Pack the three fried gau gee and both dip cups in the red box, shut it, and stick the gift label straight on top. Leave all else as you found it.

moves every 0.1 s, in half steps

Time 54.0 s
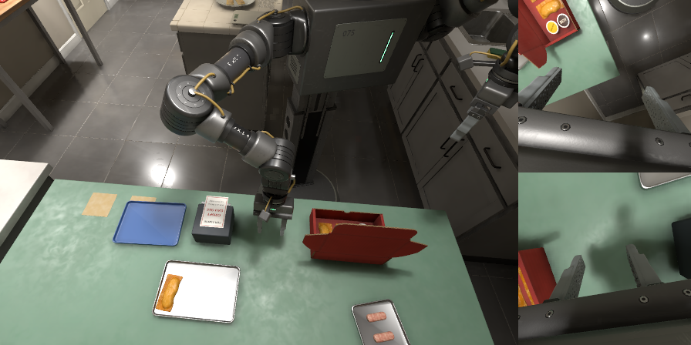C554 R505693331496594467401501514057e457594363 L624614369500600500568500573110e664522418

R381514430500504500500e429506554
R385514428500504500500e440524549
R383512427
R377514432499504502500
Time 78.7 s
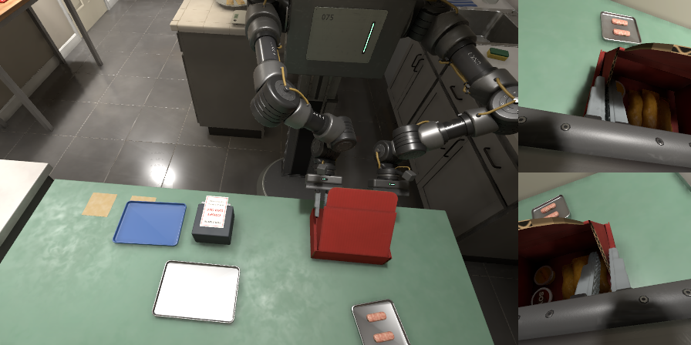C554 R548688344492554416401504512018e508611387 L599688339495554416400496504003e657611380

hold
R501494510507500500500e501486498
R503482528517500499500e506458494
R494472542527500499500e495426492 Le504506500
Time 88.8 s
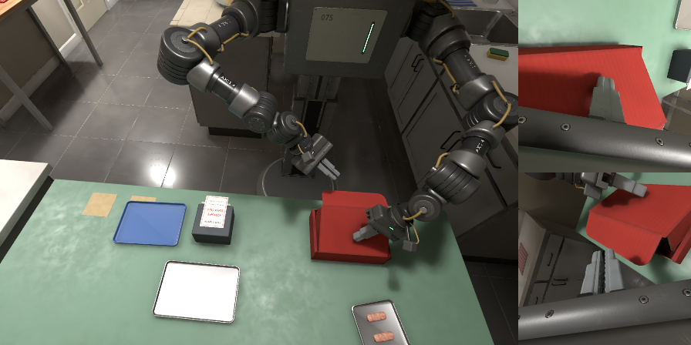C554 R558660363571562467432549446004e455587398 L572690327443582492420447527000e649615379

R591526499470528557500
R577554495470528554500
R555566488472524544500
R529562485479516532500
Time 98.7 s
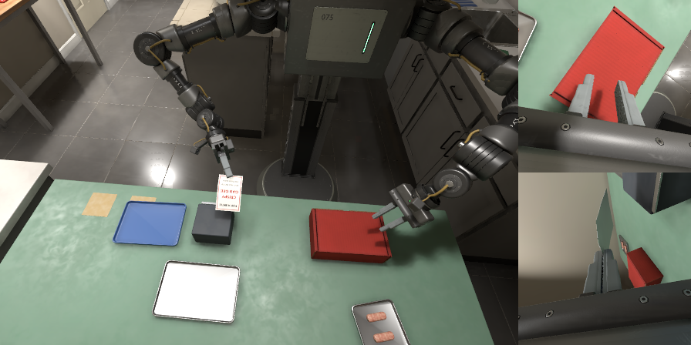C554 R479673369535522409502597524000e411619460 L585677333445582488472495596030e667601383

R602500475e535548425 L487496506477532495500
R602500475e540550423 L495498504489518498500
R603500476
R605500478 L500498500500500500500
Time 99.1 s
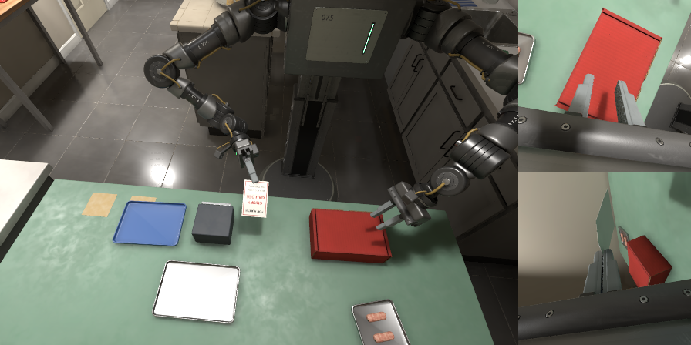C554 R499673365535522409502597524000e419629445 L584677334445582488483503598030e667600383

R602500478
R602500478e565554433
R601500480502498501500
R603498481
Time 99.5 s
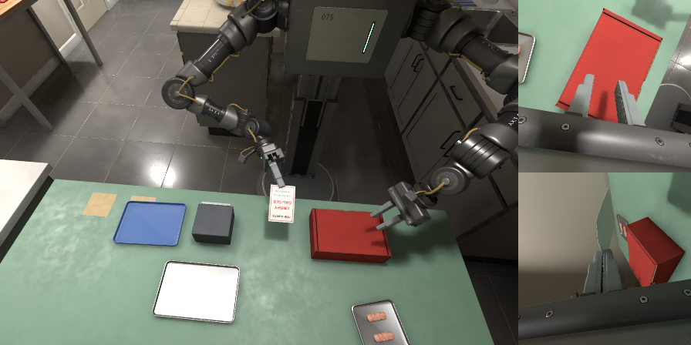C554 R520673360536523409501597525000e432640432 L584677334445583488482503598030e666599382

R603498481
R601500480e588548445
R600502474501500498500e591540444
R601504470e593534448 Le500494500
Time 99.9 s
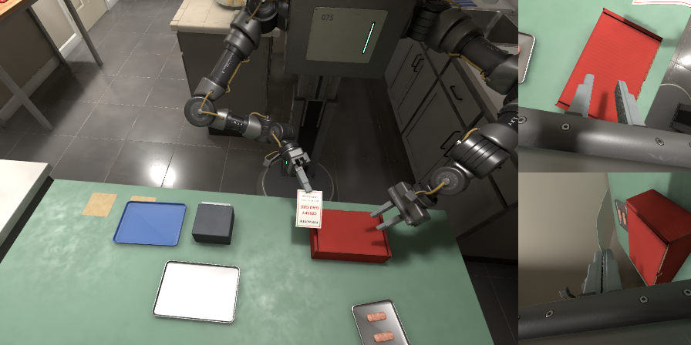C554 R540674356536523410502597525000e450650421 L584677334445583488482503598030e666599382

R599506469e593528456
R599510469e593522460
R597512468e592518464
R594514468e589514469
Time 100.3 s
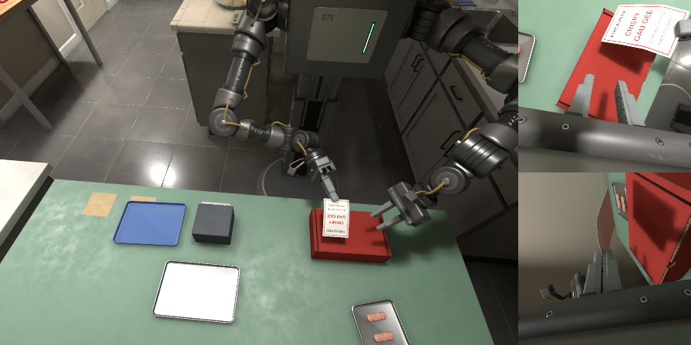C554 R560676349536523410502597525000e468655413 L584677334445583488482503598030e666598382

R589514469
R570516476
R549516484
R525512495
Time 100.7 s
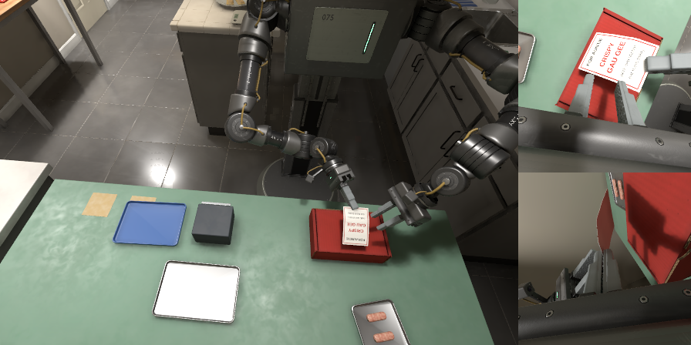C554 R573679345536523410502597525000e483658410 L584677334445583488482503598030e666598382

hold
hold
hold
hold
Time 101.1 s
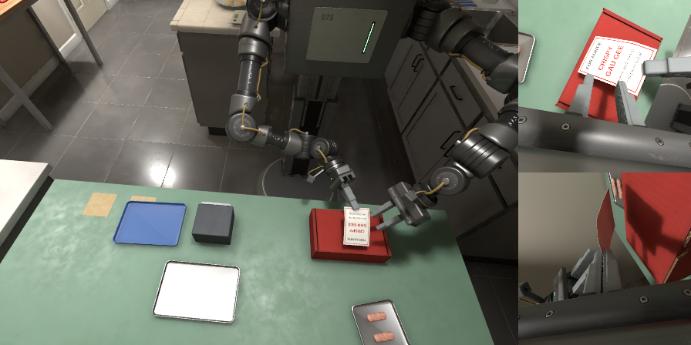C554 R573679345536523410502597526000e484658410 L584677334445583488482503598030e666598382

R495514504500498500500
R493528507
R493542510502498501500
R499542509503500499500e502510508 L497502501
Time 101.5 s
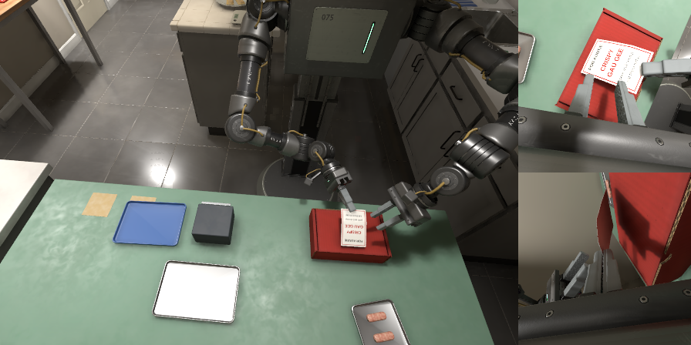C554 R572685346537524410501597526000e483660412 L584677334445583488482503598030e666598382

R500538507510500499500e498504503 L490516501
R502530508517500499500 L479532499503500499500
R499528509523500498500 L472548496504500500500
R499528509525500497500 L464556493504498500500
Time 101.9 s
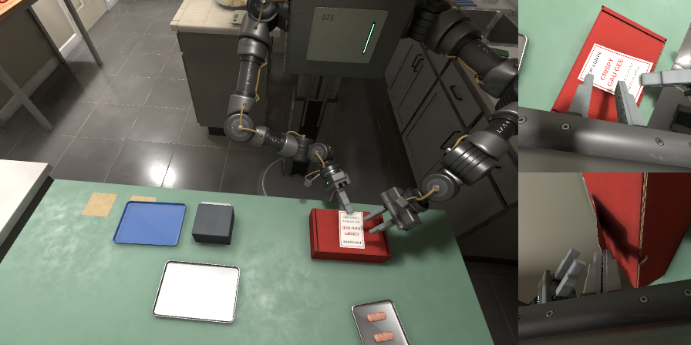C554 R573691348537534414502593537000e482660412 L580684333445583490482501598030e662602381

R498528506525500497500 L463562495504498500500
R500524504524500499500 L464558496
R501516503517500499500 L471550498
L479542499500500500500
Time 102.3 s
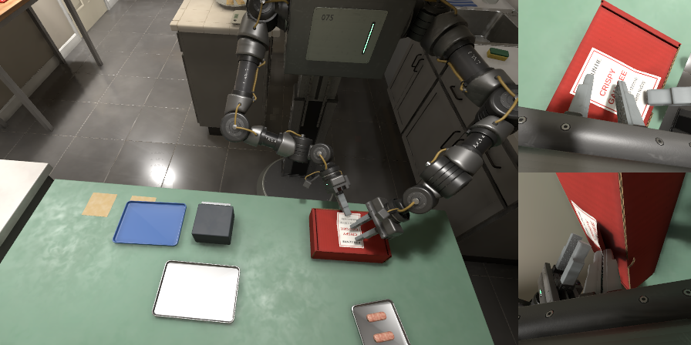C554 R572695348537545419503587550000e479660413 L573695332445583491482499598030e653610379

L489532498
R501502503500498500510 L496522500
R501502503500498500509
L500508500
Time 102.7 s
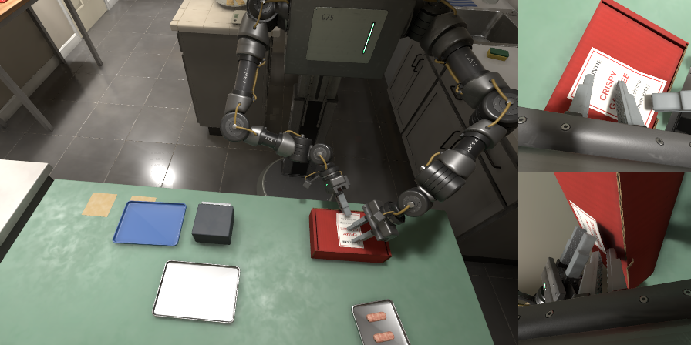C554 R572696349537545419503587550009e479660413 L572698332444583490482499598030e651613379

hold
hold
R500500500
hold
hold
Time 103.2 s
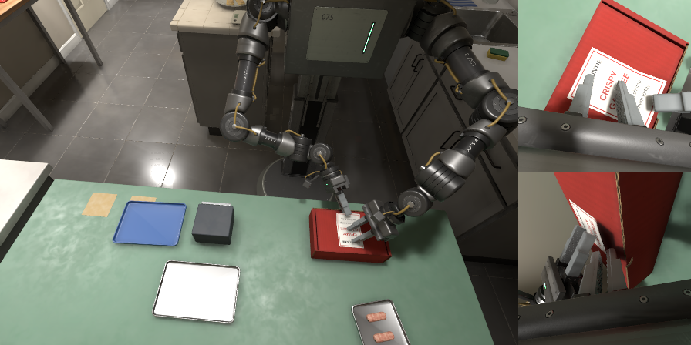C554 R573695349538545419503587550008e479661414 L572698332444583490482500598030e651613379

hold
hold
R499500497
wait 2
R500498507500500500504 L500506500493500500500
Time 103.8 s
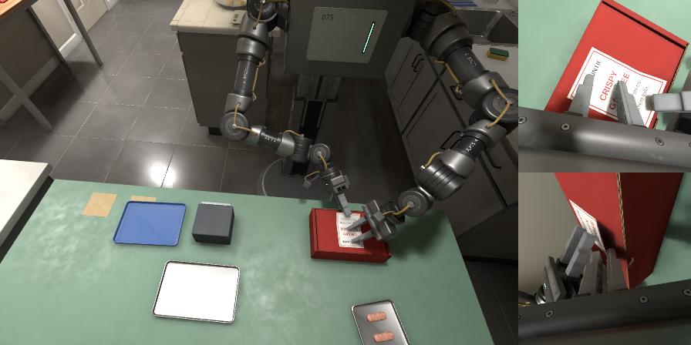C554 R572695349538545419503587550008e479660414 L572698332445583490482500598030e651613379

R501496517 L500506500484500499500
R501498524 L500506500486500500500
R503498525
R501500524
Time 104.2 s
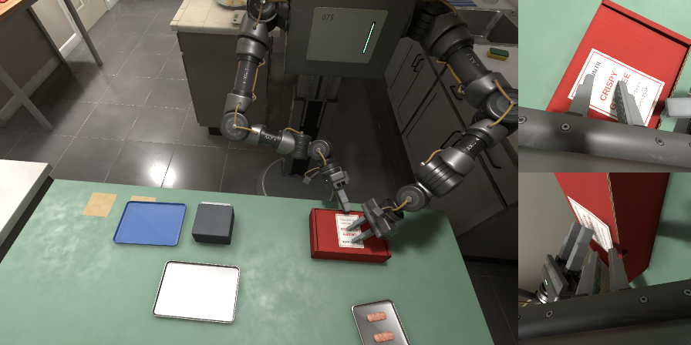C554 R573695353538545419503587550012e478661414 L572698332444581483482508598030e654614380

R500498522500502500540e501498498
R494486524500502500540
R489470528500500500534 L501504503
R481456537 L501488506
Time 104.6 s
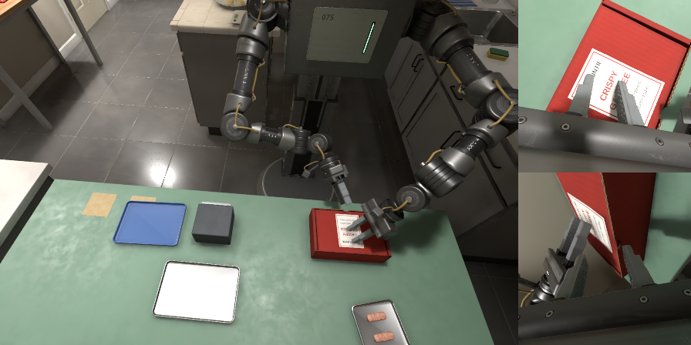C554 R572692358537545419503587550055e477660414 L572698332444581484482507598030e654614380

R477446542 L500474514
R479452539 L503472533
R484466528 L504488553
R493482515e503492492 L505508551
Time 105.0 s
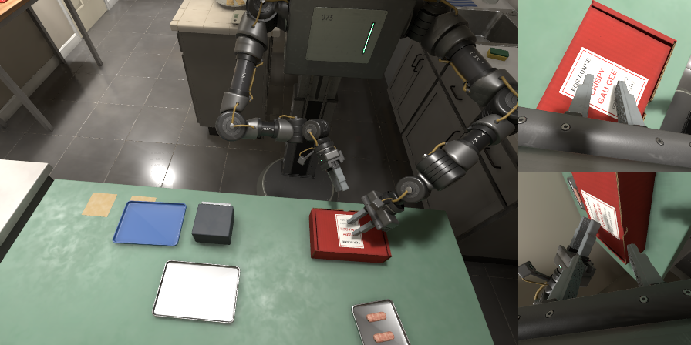C554 R567683366538545419503587550060e475659413 L573694338445582483482507598030e659611381

L502522537
L502526518500500500500
L500522507
L500512500
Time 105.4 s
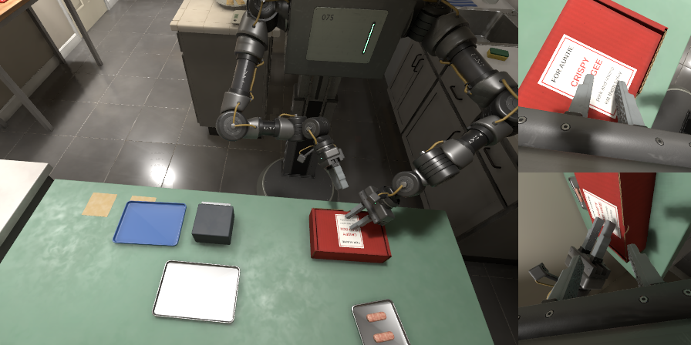C554 R567682366538545419503587550060e475658412 L573698343444581483482508598030e661614382

R499500502
hold
hold
hold
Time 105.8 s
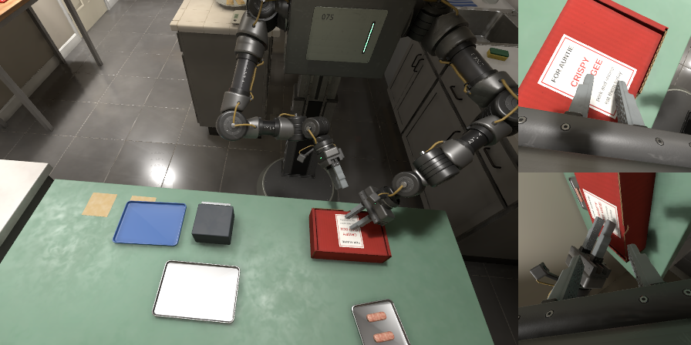C554 R567682366538545419503587550060e475658412 L573698343444581483482508598030e661614382

R493484503500500500540 L502488501498500499540
R486468507500500500540 L508466503498500499540
R479452510500500500540 L520438506498500499540
R475448513500500500531e506502499 L534422510500500500540
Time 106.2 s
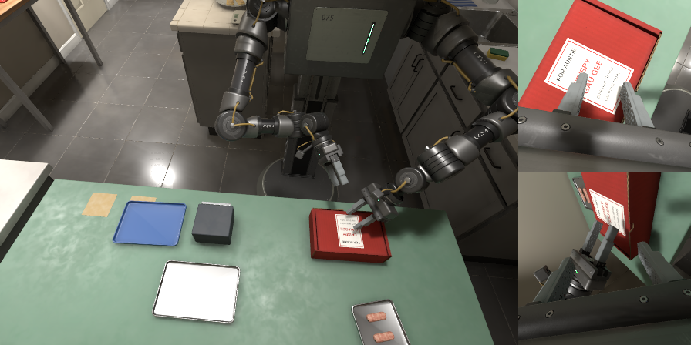C554 R565677367538545419503587550093e475656411 L575692343445582483482508598053e664610382

R478454512e513520513 L542412513500500500540
R485466509e523534524 L546410513500500500540
Re520528520 L545414515500500500528
R496494500 L540422512
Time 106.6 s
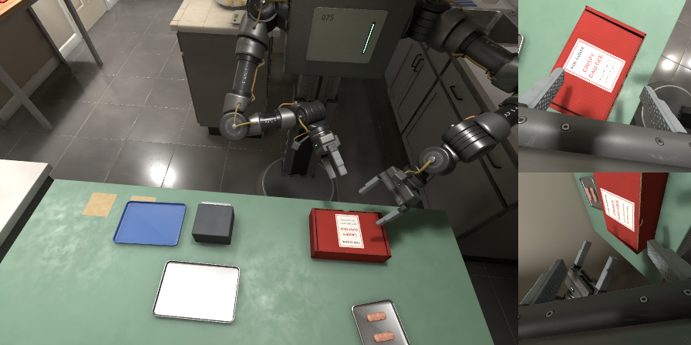C554 R561670370538545419503587550110e477661414 L583675346445581482481509598110e674599386

R499500497 L531440508
L520458506
L509478504
hold
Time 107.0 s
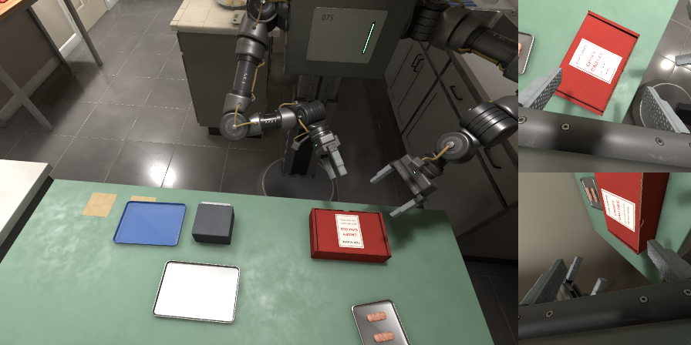C554 R561670369538545419503587550110e477661414 L588665348445581482481509598110e680593389

hold
hold
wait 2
R499498502
hold
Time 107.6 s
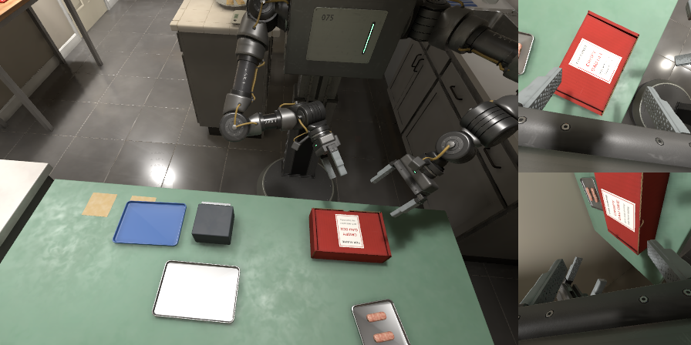C554 R561670369538545419503587550110e477661414 L588665348445581482481508598110e679593389

R501500503
hold
hold
hold
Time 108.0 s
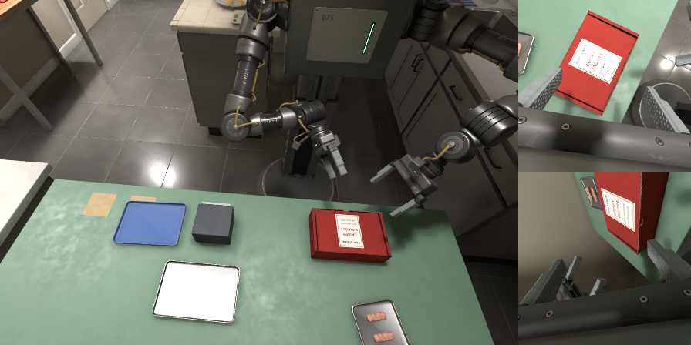C554 R561670370538545419503587550110e478661415 L588665348445581482481508598110e679593389

hold
hold
hold
hold
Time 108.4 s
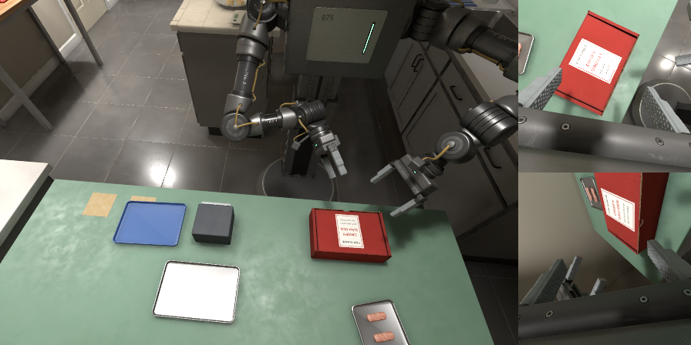C554 R561670370538545419503587550110e478662415 L588665348445581482481508598110e679593389

hold
hold
hold
hold
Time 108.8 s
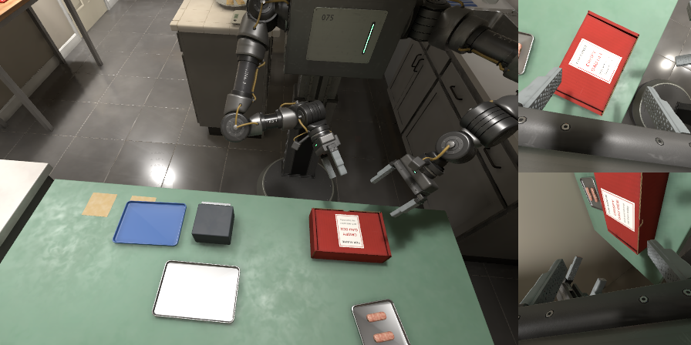C554 R561670370538545419503587550110e478662415 L588665348445581482481508598110e679593389

done
